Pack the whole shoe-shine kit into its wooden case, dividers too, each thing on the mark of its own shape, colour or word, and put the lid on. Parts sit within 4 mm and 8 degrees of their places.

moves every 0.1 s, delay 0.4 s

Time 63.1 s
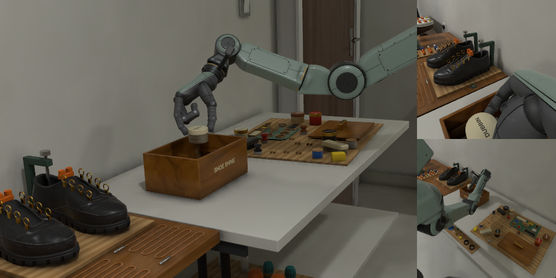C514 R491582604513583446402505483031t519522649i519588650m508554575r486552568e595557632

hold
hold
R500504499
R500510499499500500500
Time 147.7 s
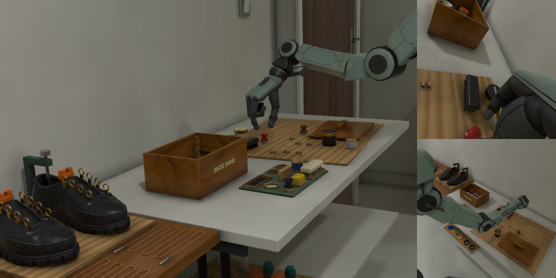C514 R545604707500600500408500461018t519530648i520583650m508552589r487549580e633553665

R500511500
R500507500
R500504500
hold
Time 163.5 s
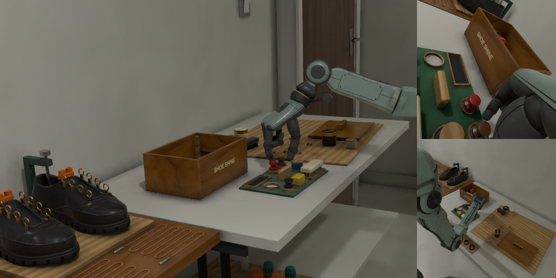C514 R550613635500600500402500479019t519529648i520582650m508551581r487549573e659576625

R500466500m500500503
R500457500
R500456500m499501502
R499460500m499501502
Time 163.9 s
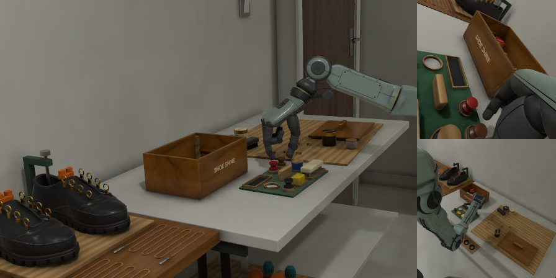C514 R550610635500600500402500479018t519530648i520583650m508552585r487548579e659576625

R500472500
R500484500m500500501
R500493500
hold
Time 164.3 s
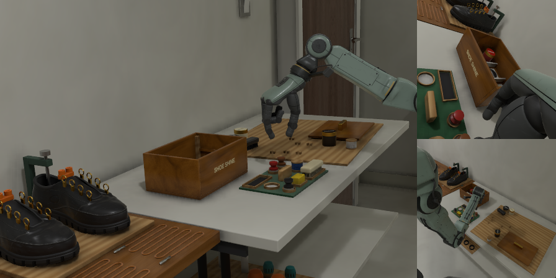C514 R550594635499600500402499479018t520530648i520583650m508552588r487549579e653574626

hold
hold
B500500501
B500500505
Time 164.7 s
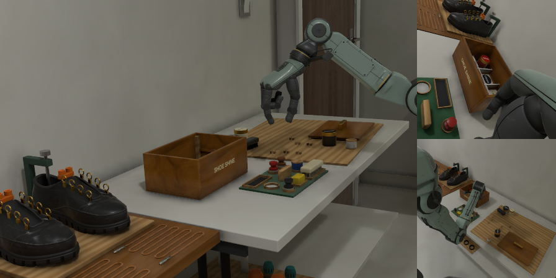C514 R550584635500600500402500479018t520530648i520583650m508552590r487549579e649573628

B500500511
B500500517
B500500522
R500500499 B500500527
B500500532
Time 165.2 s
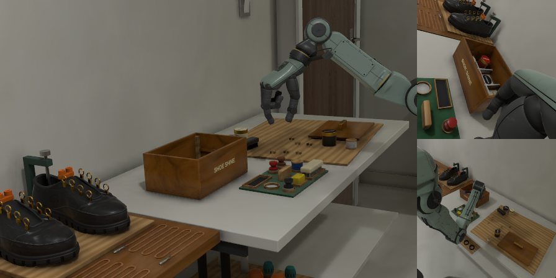C514 R550584635500600500402500478018t520530648i520583650m508552590r487549579e648573627

B500500536
R500500499 B500500541
B500500545
B500500550
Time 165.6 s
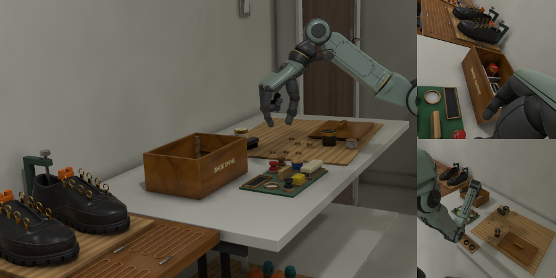C514 R549584624500600500404500472018t520530648i520583650m508552590r487549579e647573624

B500500553
B500500557
B500500559
R500500499500499500500 B500500562
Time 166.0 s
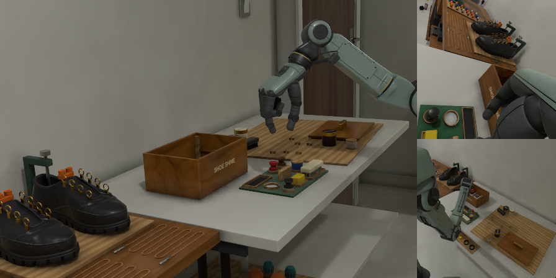C514 R548584605500600500408500460018t520530648i520583650m508552590r487549579e646573617

B500500564
B500500566
B500500568
B500500569
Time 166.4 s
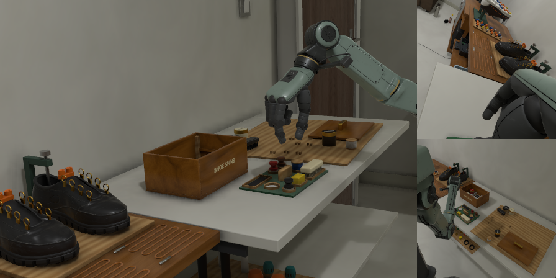C514 R551584582500600500415500447018t520530648i520583650m508552590r487549579e646573607

B500500569
B500500568
B500500568
B500500567
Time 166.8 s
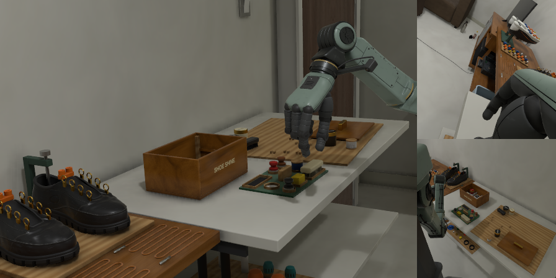C514 R561584548500600500430500428018t520530648i520583650m508552590r487549579e647573595

B500500566
B500500564
B500500563
B500500560
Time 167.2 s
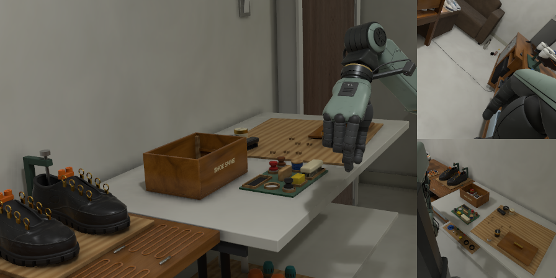C514 R577584520500600500447500415018t520530648i520583650m508552590r487549579e651573584

B500500557
B500500553
B500500549
B500500545
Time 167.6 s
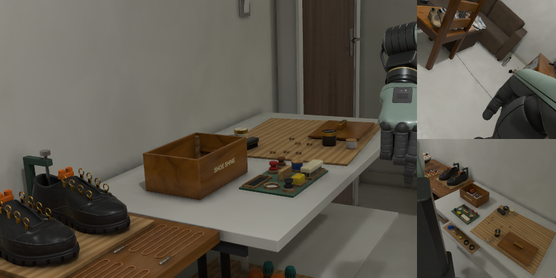C514 R595584499500600500463500407018t520530648i520583650m508552590r487549579e657573574

R499500501 B500500542
B500500537
B500500532
B500500527
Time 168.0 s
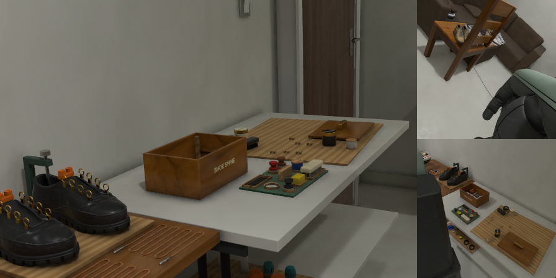C514 R615584482500600500479500402018t520530648i520583650m508552590r487549579e664573567

B500500522
B500500516
R499499500500501499500 B500500510
B500500505
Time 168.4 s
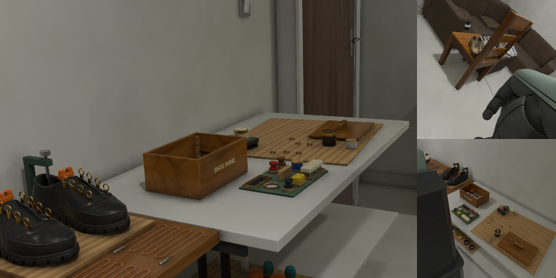C514 R633584472500600500493500400018t520530648i520583650m508552590r487549579e669573563

R499500501500500500500 B504500502
B513500500
B526500499
R498502497 B537500499
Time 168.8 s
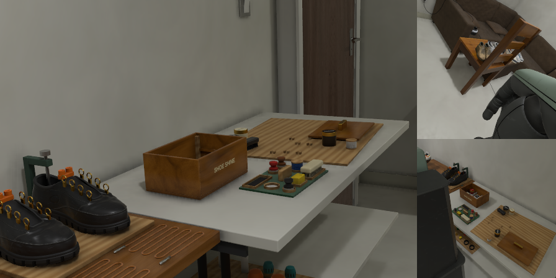C514 R640584468500600500497500400018t520530648i520583650m508552590r487549579e671573562

B546500499
B551500499
B553500500
B551500500
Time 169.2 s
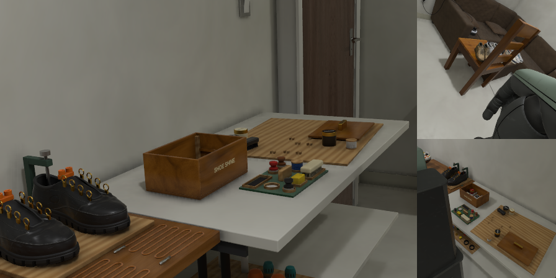C514 R637583464500600499498499400018t520530648i520583650m508552590r487549579e668573557

B546500500
B537500500
B527500500
B515500499
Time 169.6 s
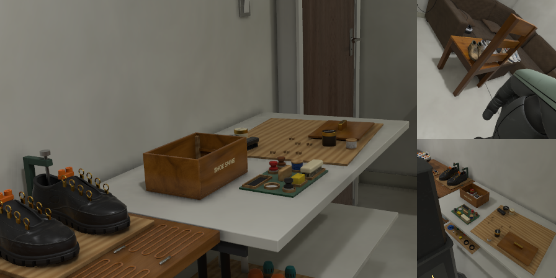C514 R623584447500600500498500400018t520530648i520583650m508552590r487549579e654573540

B504500497
B499500491
B499500482
B500500473
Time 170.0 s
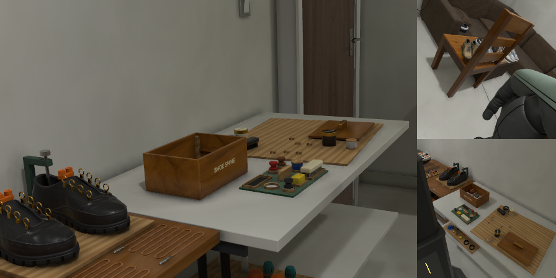C514 R611584433501600500498500400018t520530648i520583650m508552590r487549579e643573527

R498501499 B500500464
R498500500 B500500456
B500500449
B500500445
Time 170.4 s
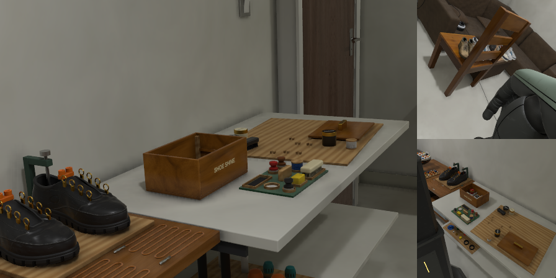C514 R608583435500600500495500400018t520530648i520583650m508552590r487549579e641573527

B500500441
B500500438
B500500436
R500500501 B500500437
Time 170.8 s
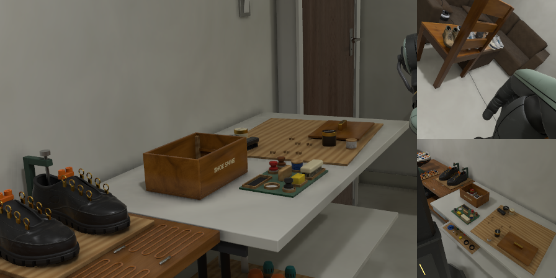C514 R589584445500600500482500402018t520530648i520583650m508552590r487549579e635573532

B500500439
B500500442
B500500446
B500500451
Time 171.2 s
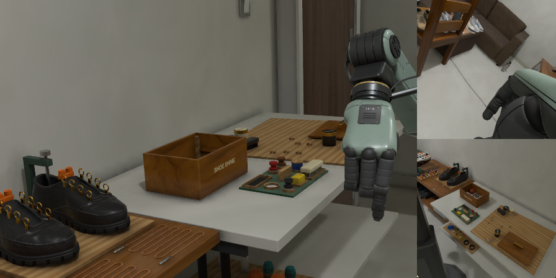C514 R566584463500600500463500407018t520530648i520583650m508552590r487549579e627573540

B500500458
B500500466
R501500499 B500500475
B500500485
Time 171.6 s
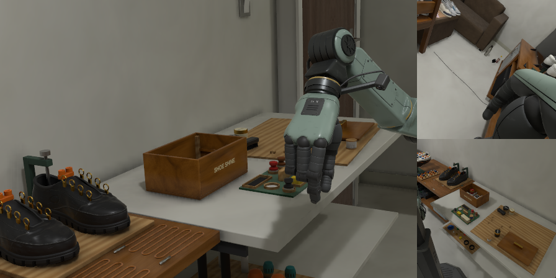C514 R548584484500600500447500415018t520530648i520583650m508552590r487549579e622573549

R501500498 B500500494
hold
R500500500
hold
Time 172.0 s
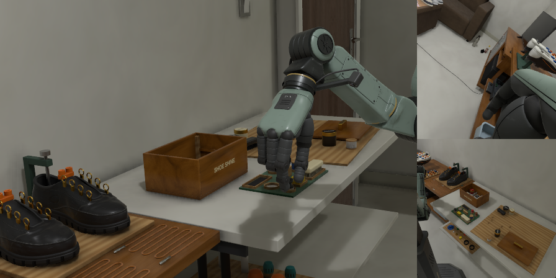C514 R539584498500600499438500421018t520530648i520583650m508552590r487549579e620573554

hold
R499494507t500499500i499501499
R498489516501502501500t500495500i499504499
R496488532503504502500t500492500i499508499
R495490546504504502500t500489500i499510500
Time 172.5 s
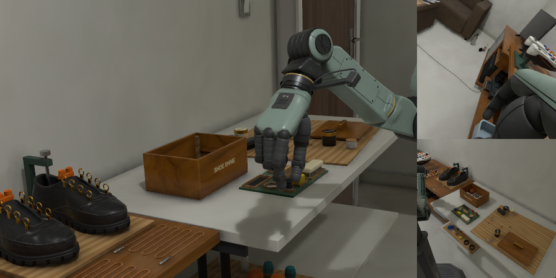C514 R538584499500600500437500422018t520530648i520583650m508552590r487549579e620573555

R493493556504505502500t500490500i500510500
R492496561505506503500
R492498563506506503500
R493500563506506502500
